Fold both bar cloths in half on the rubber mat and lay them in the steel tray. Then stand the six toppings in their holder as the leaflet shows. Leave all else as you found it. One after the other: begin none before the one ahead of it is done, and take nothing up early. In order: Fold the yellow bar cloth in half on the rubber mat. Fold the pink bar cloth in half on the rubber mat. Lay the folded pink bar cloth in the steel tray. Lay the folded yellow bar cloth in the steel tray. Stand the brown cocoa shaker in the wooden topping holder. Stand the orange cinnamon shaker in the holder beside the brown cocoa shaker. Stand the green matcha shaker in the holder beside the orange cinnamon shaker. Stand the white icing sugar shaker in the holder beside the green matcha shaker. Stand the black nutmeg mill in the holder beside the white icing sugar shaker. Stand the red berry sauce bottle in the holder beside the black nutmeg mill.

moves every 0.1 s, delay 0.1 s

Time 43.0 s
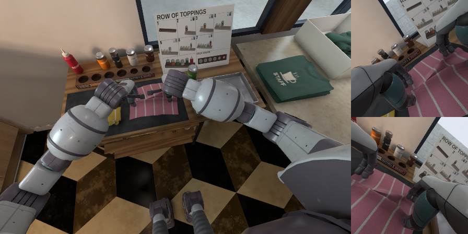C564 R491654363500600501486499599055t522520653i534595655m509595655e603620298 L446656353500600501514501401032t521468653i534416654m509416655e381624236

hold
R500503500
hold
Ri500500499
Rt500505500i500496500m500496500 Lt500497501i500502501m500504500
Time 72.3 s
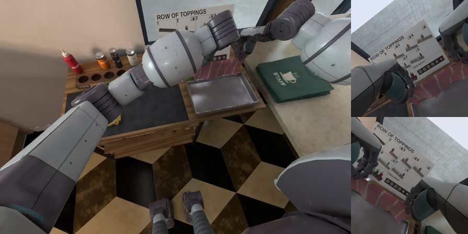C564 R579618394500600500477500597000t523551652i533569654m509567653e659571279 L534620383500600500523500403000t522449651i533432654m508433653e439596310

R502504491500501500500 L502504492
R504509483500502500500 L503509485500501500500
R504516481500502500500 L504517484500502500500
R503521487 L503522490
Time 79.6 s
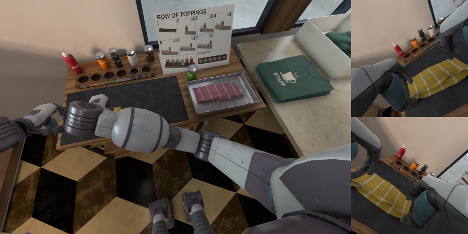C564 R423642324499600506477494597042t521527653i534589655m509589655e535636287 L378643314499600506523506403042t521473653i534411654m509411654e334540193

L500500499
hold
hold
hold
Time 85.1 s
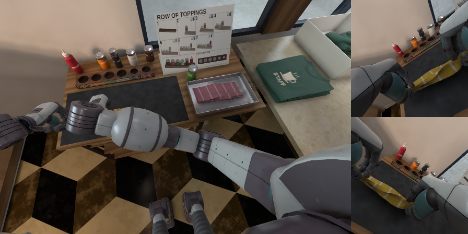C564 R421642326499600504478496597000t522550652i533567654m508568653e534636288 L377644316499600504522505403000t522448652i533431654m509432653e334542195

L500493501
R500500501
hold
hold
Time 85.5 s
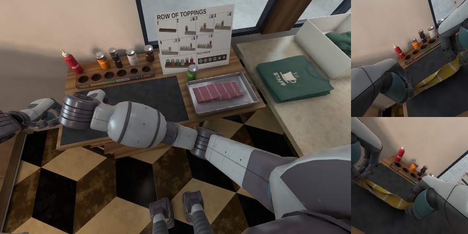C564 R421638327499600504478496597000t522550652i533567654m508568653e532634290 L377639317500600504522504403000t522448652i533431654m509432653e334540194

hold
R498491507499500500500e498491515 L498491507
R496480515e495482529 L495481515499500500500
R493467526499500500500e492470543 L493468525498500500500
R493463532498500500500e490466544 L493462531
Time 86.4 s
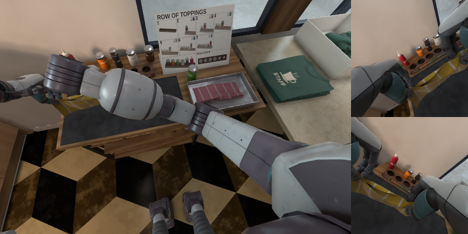C564 R421618343500600501478499597000t522550652i533567654m508568653e529619310 L377620333500600500522500403000t522448652i533431654m509432653e334546203

R562493523e569481532 L563493523
R566496520e582468539 L567497520
R568499518500501500500e580475525 L567500518
R567500517e572488506 L567501518500501500500
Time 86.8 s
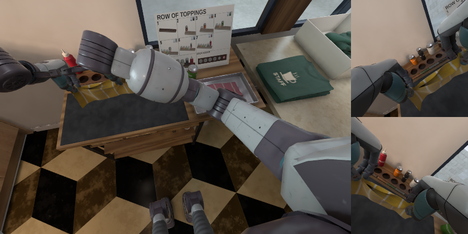C564 R443614353500600501478499597000t522550652i533567654m508568653e553612322 L399615343500600500522500403000t522448652i533431654m509432653e336559223

R566500517e567495494 L566500518
R566500518e566494489 L566499518
R567501518e565492486 L567500518
R567500518e565490484 L567500519
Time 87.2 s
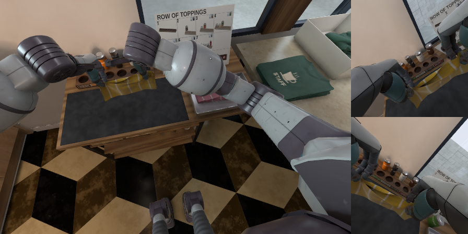C564 R467614359500600501478499598000t522550652i533567654m508568653e582608322 L423615349500600500522500402000t522448652i533431654m509432653e346573246

R567500518e564487481 L567501518
R567499518e563484478 L565500518
R566500517e562480476 L566499518
R566500517e560477474 L566500518
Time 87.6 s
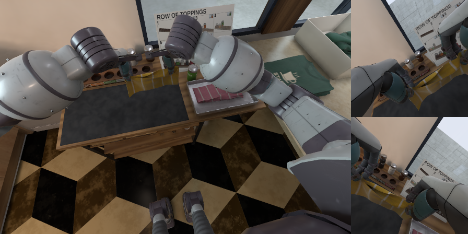C564 R497613368500600500478500598000t522550652i533567654m508568653e608603314 L453615357500600500522500402000t522448652i533431654m509432653e363584270

R567499518e555479470 L567500518
R567500518e551480466 L566500518
R567501517 L566500518
R567499517500501500500 L566499518500501500500e557504538
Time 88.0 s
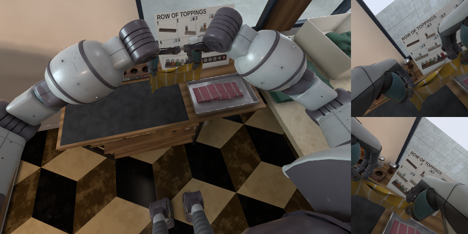C564 R524614375500600500478500598000t522550652i533567654m508568653e631594302 L480615365500600500522500402000t522448652i533431654m509432653e384589290

R566499517 L566501518e558501535
R566500517 L566499518e558499532
R566500518 L566500518e560498528
R566501517 L565501518e560497524
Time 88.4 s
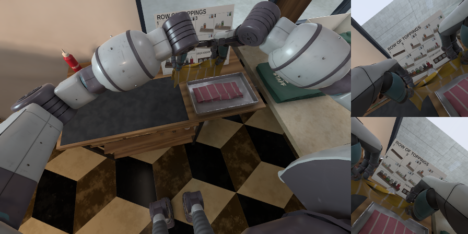C564 R551613382500600500479500598000t522550652i533567654m508568653e649581289 L507615372500600499521499402000t522448652i533431654m509432653e408590305

R561503516 L560504517e555497519
R553509514 L552510514e548500512
R533518509 L533518509e529505503
R515521504 L514521505e511508497
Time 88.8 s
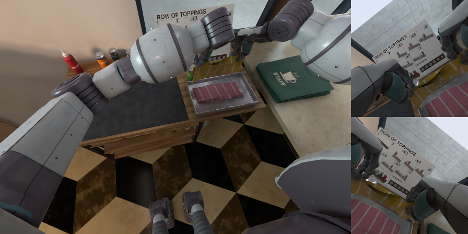C564 R575615388500600499479501598000t522550652i533567654m508568653e661566279 L531617379499600499521499402000t522448652i533431654m509432653e431588314

R502518500500500499500 L501518501e499508495
hold
hold
hold
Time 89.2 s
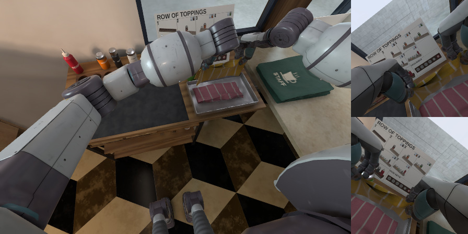C564 R580621390500600500479500598000t522550652i533567654m508568653e662566277 L535623380500600500521500402000t522448652i533431654m509432653e435590313

hold
hold
hold
hold
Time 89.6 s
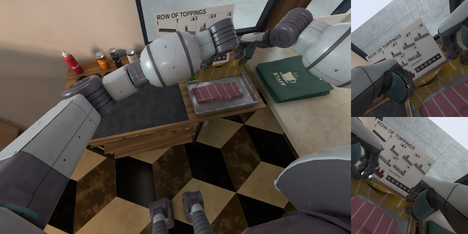C564 R579622390500600500479500598000t521550652i533567654m508568653e662566277 L535623380500600500521500402000t522448652i533431654m509432653e434591313

hold
hold
hold
hold
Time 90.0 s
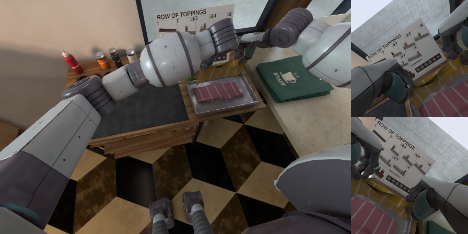C564 R579621390500600500479500598000t522550652i533567654m508568653e662566277 L535623380500600500521500402000t522448652i533431654m509432653e435591313

hold
hold
hold
hold
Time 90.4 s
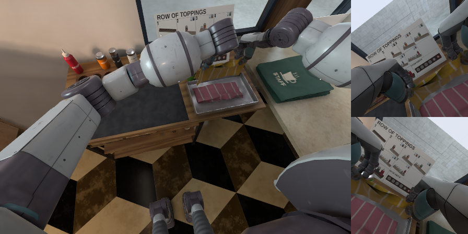C564 R579621390500600500479500598000t522550652i533567654m508568653e662566277 L535623380500600500521500402000t522448652i533431654m509432653e435591313

hold
hold
hold
R499509497 L498510497
R497518496500499500500 L497519495500499500500
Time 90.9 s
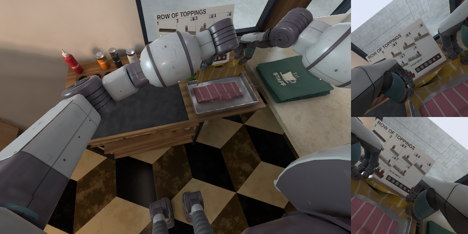C564 R579622390500600500479500598000t521550652i533567654m508568653e662566277 L535623380500600500521500402000t522448652i533431654m509432653e435591313

R496524501 L496524500
R497521509 L497521508
R498521509502500501500 L497520510502500500500
R499520503504500501500 L499520503504500500500e497506496
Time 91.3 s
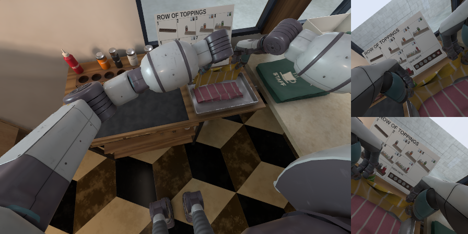C564 R578630391500600500479500598000t522550652i533567654m508568653e660570278 L534632381500600500522500402000t522448652i533431654m509432653e434594310

R503520488506500501500 L503520488506500501500e495509494
R506520473508500501500 L506520473507500502500
R508520465509500501500 L507521465508500502500
R508520464509500502500e518468475 L508520464509500502500
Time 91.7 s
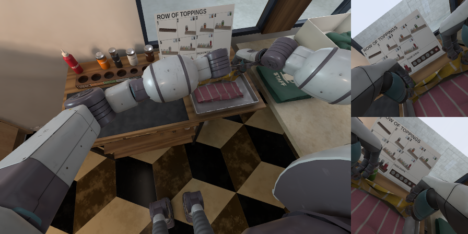C564 R580638385499600509479491597000t522550652i533567654m508568653e663569272 L535640375498600508522508403000t522448652i533431654m509432653e433598307

R507521465509500502500e516462482 L508522465509500502500
R506521467509499502500e513460489 L507522467509500502500
R506520468509499502500e509466493 L506521469509500502500
R506518470509499503500 L507518471510500503500
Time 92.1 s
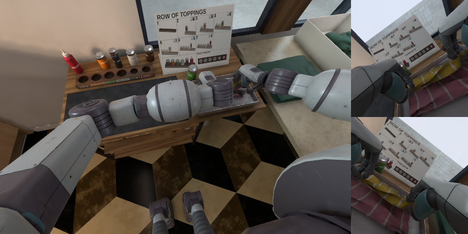C564 R582647372496598521479478595000t522550652i533567654m508568653e669555264 L538648362496598521521522405000t522448652i533431654m509432654e432606302

R505515474509500503500 L506515474509500503500e505510493
R504511480508500502500 L505512480508500502500e505507495
R502506489505500501500 L502507489
hold
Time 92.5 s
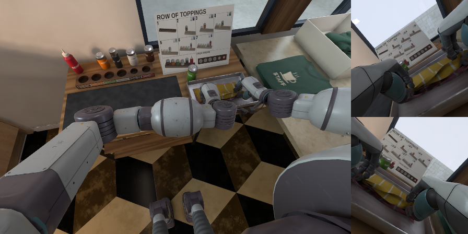C564 R584652363493594533480466592000t521550652i533567654m508568653e671548262 L540654353493594533520534408000t522448652i533431654m509432654e433610299

hold
hold
hold
hold
Rt501505498i499499499m500499499 L500499501t500495498i499502499m500501499
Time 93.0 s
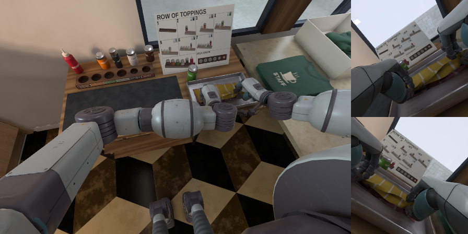C564 R584652362493594533480466592000t521551652i533567654m508568653e671548261 L540654353493594533520534408000t522448652i533431654m509432654e434610298

R500499501t500491501i500511501m501510501 L500498501t499510501i500491501m500490501
R500497502t500479502i500514501m501517501 L500498501t499522502i500484501m500483501
R500496502t500477502i500516501m500518501 L500497501t499524502i500483501m500482501
R500496502i500513500m500512500 L500497502i500488500m500488500
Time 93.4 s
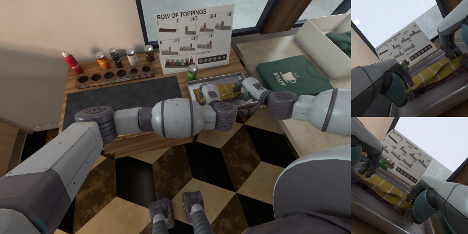C564 R584652363493594533480466592022t522537653i533579654m509581654e671548261 L540653353493594533520534408023t522463653i533419655m509419654e434610298

R500497502m500506500 L500496502
R499496502 L499496502
R499496502 L499495502
R499494502 L499495502
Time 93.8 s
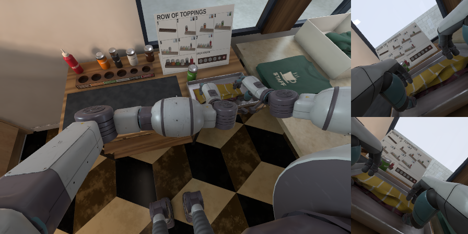C564 R584650364493594533480466592041t522527653i533589654m509589654e671546262 L540652354493594533520534408042t521473653i533411654m509411654e434610299

R500490502497500499500 L500490502497500499500
R500484503492500498500 L500484503493500498500e499493506
R500477505488500497500 L499477503488500498500e499490508
R500474505486500497500 L498474504486500497500e500491508
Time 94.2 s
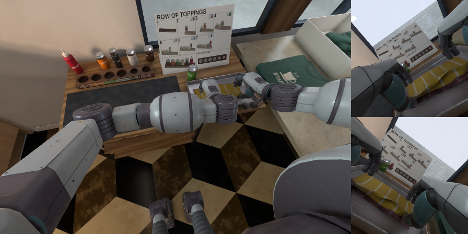C564 R584646364494596527479473594042t522527653i533589654m509589654e671542264 L540647355494596527521528406042t521473653i533411654m509411654e433608300

R500476503487500497500 L499476503487500497500e501493506
R499482501490500498500 L499482502490500498500
R500490500494500499500 L500489500494500499500
R500496500 L500496500
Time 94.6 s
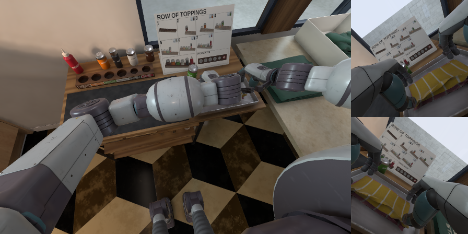C564 R584637365498599511478488597042t522527653i533589654m509589654e671534267 L539639355498599511521511403042t521473653i533411654m509411654e434605302

hold
hold
hold
R500504508503500501500
R501509515507500502500
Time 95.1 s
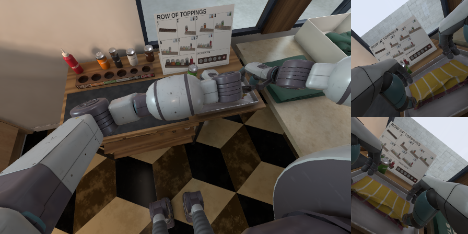C564 R584637365498599510478490597042t522527653i533589654m509589654e671534267 L539638355498599510521510403042t521473653i533411654m509411654e434605303

R502515520509500502500
R502518519510499502500
R502521508
R502520496503500501500
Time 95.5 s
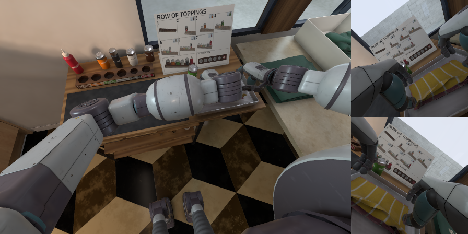C564 R584641372495598521478479595042t522527653i533589654m509589654e670547264 L539638355498599510521510403042t521473653i533411654m509411654e434605303

R503517488e501508491
R502514485e501504492
R502513487e501502494
R502512491
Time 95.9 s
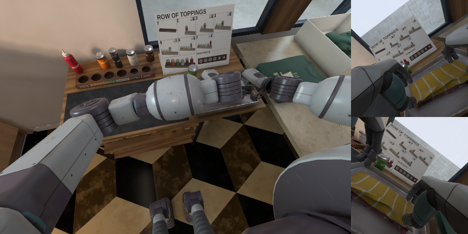C564 R585649369494597523479476595042t522527653i533589654m509589654e671552261 L539638355498599510521510403042t521473653i533411654m509411654e434605303

R502508496
R501502498
R500491500499500499500
R499482501497500499500
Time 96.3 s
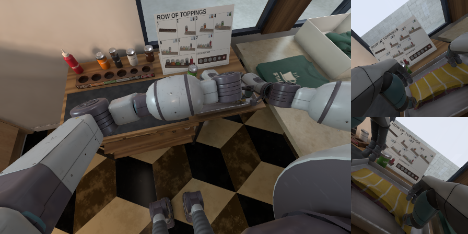C564 R586652367494597523479476595042t522527653i533589654m509589654e671553260 L539639355498599510522510403042t521473653i533411654m509411654e434605303

R498473502495500499500
R498469501494500499500
R499470500494500499500
R499477500495500499500
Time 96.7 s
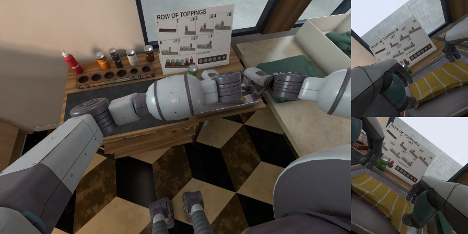C564 R585643367496598518478482596042t522527653i533589654m509589654e671540265 L539638355498599510522510403042t521473653i533411654m509411654e434605303

R499487500
hold
R501500500
hold
